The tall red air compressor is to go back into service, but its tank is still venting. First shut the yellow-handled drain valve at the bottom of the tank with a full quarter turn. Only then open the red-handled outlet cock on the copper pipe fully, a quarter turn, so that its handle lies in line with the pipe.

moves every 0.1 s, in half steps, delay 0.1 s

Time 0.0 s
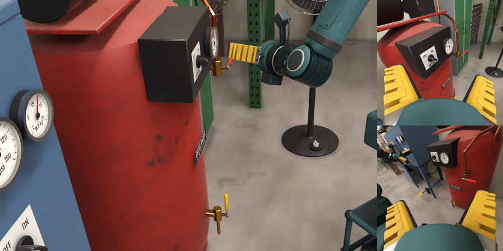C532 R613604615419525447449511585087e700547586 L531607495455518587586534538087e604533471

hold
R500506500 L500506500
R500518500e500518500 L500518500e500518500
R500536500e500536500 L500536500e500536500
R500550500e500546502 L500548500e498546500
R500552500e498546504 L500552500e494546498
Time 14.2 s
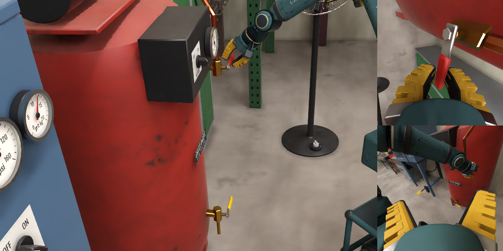C532 R613621615419525447449511585087e700564586 L525663614440575529427434518018e613582557

hold
hold
L498492500506494502500
L498484500512486503500
L498474498516476503500
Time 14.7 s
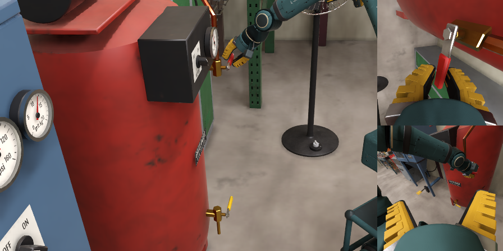C532 R613621615419525447449511585087e700564586 L525662614440574529426434514018e613582557

L496466496518470505500
L496466492520468505500
L495468490524468505500
L493474490524468503500
L493474488526466502500
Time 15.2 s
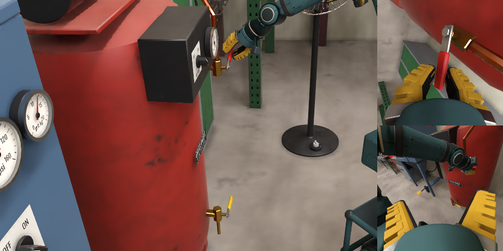C532 R613621615419525447448511585087e700564586 L525655612432569526427433485019e622584559

L493476488526466502500
L493478486526468502500
L491482487526470500500
L493484486526470500500
L493484486526470500500e529530514
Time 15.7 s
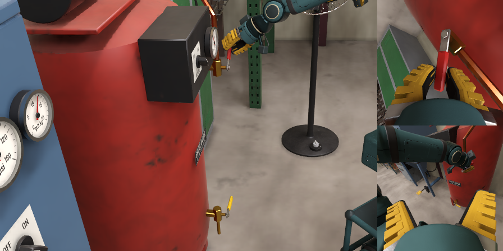C532 R613621615419525447448511585087e700564586 L524650608426563522435441452019e630588561

L493486486526472502500e529530514
L493486484528472502500e525526513
L493484484528472504500e523526511
L491486485528474504500e523528511
L491488483528474504500e521528511
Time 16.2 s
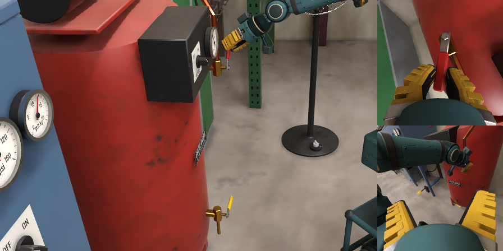C532 R613621615419525447449511585087e700564586 L524647605421559517450456425018e636593564

L491488483528476502500
L489488481530476502500
L489488481532478504500
L489490481532478504500
L489490479532478504500
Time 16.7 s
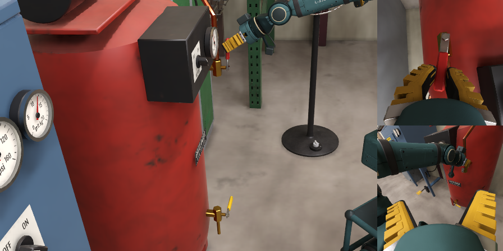C532 R613621615419525447449511585087e700564586 L523645600418555517467479408017e639595565

L489490479530480502500
L489492481528482502500
L489492483524484501500
R500500500 L491494485518486501500
L491494485516488499536
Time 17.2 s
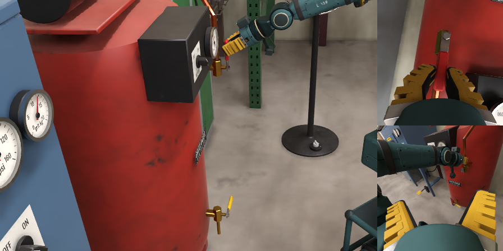C532 R613621615419525447449511585087e700564586 L522645597416551517481502402018e639594564

hold
hold
L489496485504494500500
L489496485
hold
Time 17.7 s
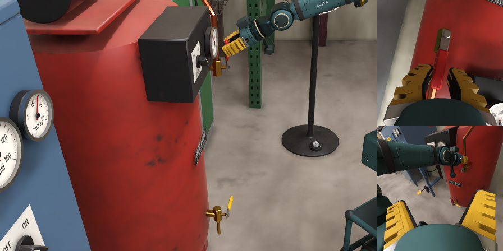C532 R613621615419525447449511585087e700564586 L521644595415550517484507401038e639593563

hold
hold
hold
hold
hold
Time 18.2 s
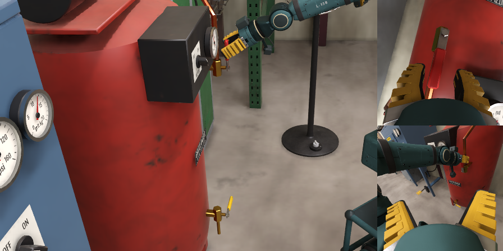C532 R613621615419525447448511585087e700564586 L521644595415550517485508401051e639593564

L520490497
L540478492500500496500
L557470486497500486500
L563472484495500476500
L561476484494500470500
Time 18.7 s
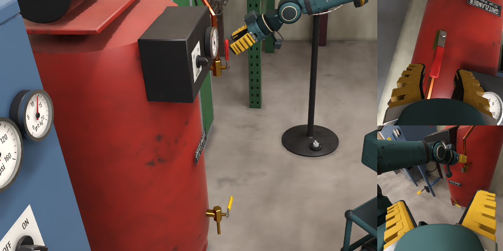C532 R613621615419525447448511585087e700564586 L529640593418555516486507401051e646593561

L557480484494498468500
L555484485494498470500e525486480
L555488485494500474500
L549490485495500482500
L539492488497500490500
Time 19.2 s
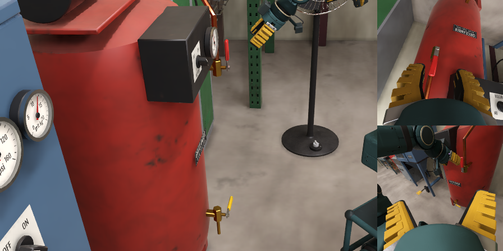C532 R613621615419525447448511585087e700564586 L545635589434574513487506401051e655588555

L524496495
hold
L500500500498500498500
hold
hold
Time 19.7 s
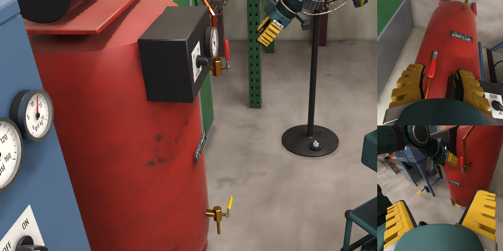C532 R613621615419525447449511585087e700564586 L549634588437577512488506401051e658587552

hold
hold
hold
hold
hold
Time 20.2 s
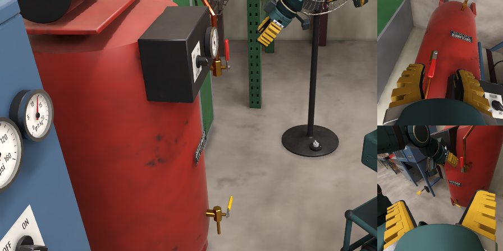C532 R613621615419525447449511585087e700564586 L549634588437577512488505401051e658587552

hold
hold
